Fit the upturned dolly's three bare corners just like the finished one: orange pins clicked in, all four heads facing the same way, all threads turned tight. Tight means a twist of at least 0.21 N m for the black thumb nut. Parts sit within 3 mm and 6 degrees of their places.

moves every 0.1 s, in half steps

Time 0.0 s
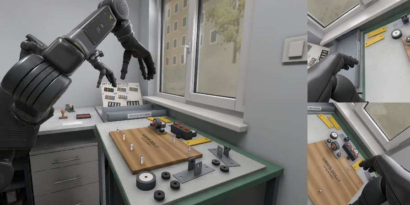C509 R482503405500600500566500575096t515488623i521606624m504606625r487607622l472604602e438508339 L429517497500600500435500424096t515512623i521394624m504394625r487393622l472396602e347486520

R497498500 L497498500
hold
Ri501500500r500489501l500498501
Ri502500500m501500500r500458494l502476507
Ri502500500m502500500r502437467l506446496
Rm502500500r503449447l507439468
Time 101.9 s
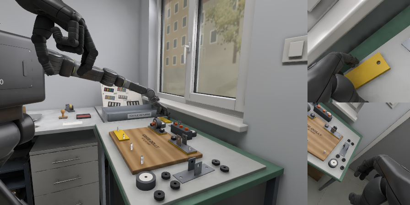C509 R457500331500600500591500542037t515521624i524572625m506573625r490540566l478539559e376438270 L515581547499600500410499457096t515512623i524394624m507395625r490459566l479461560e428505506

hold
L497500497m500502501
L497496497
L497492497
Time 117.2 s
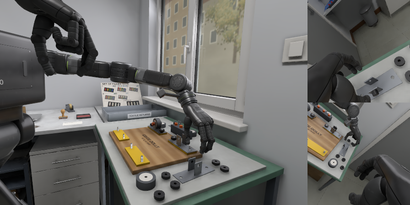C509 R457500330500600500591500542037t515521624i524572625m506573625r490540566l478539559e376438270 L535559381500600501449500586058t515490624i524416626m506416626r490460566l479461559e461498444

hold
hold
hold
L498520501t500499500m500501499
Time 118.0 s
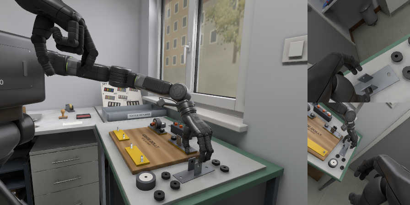C509 R457500330500600500591500542037t515521624i524572625m506573625r490540566l478539559e376438270 L535569381499600500448500586053t515486625i524418626m506419625r490459566l478461559e460504442

L498534501
L497520500m500499500
Ll501500500
Lt500501500
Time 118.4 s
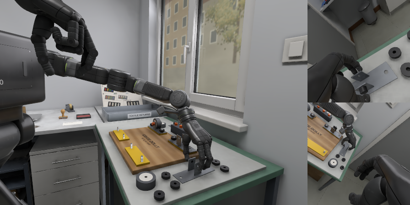C509 R457500330500600500591500542037t515521624i524572625m506573625r490540566l478539559e376438270 L535574381500600500448500586054t515487624i524419626m506418625r490460566l479461560e459507439

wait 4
L500494503
hold
L498496501
hold
hold
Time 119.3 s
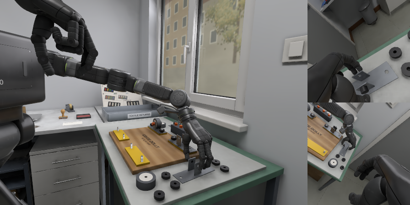C509 R457500330500600500591500542037t515521624i524572625m506573625r490540566l478539559e376438270 L535573381500600500448500585054t515487624i524419626m506418625r490460566l479461560e459507439

Lt500495500i500505500m500505500
hold
Li500505500m500505500
Lt500496500i500506500m500505500
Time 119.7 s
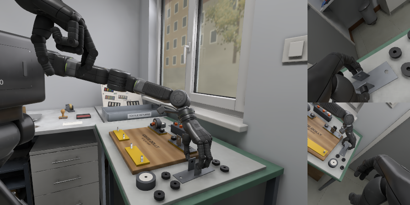C509 R457500330500600500591500542037t515521624i524572625m506573625r490540566l478539559e376438270 L535573381500600500448500585044t515483625i524424626m506424625r490460566l479461560e459507439

Lt500496500i500506500m500505500
Lt500501500i500506500m500505500
Lt500496499i500503499m500501499
Lt501487498i499506499m500504499r500500498l500500498
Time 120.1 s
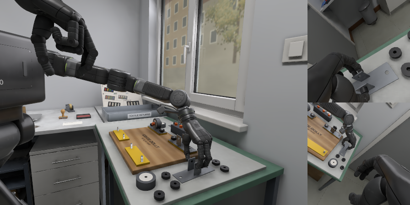C509 R457500330500600500591500542037t515521624i524572625m506573625r490540566l478539559e376438270 L535573381500600500448500586041t515484624i524428626m506427625r490460566l479461560e459507439

Lt502477496i499508498m500507498r500500497l500500497
Lt502477495i499510498m499509498l501500497
Lt502477495i499512497m499511497r500500497l501499497
Li499513497r500500497
L498496501l500500498
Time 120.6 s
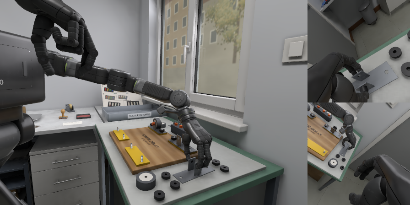C509 R457500330500600500591500542037t515521624i524572625m506573625r490540566l478539559e376438270 L535573381500600500448500585039t515481624i524428626m506427625r490460562l479460555e459507439

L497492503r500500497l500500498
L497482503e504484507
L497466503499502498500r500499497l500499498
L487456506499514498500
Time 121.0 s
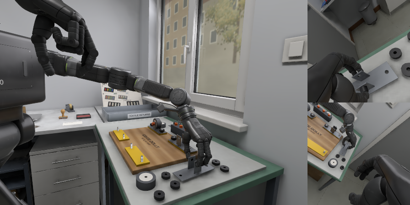C509 R458500330500600500591500542037t515521624i524572625m506573625r490540566l478539559e376438270 L535571381500600500449500586039t515481624i524428626m506427625r490460559l479460553e460505441

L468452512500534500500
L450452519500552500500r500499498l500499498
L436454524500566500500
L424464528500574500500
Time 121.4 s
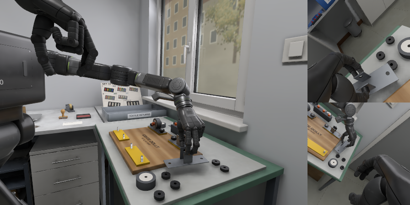C509 R457500330500600500591500542037t515521624i524572625m506573625r490540566l478539559e376438270 L526562385501600500479500598033t515478624i524430625m506430625r490458557l478459551e460502450

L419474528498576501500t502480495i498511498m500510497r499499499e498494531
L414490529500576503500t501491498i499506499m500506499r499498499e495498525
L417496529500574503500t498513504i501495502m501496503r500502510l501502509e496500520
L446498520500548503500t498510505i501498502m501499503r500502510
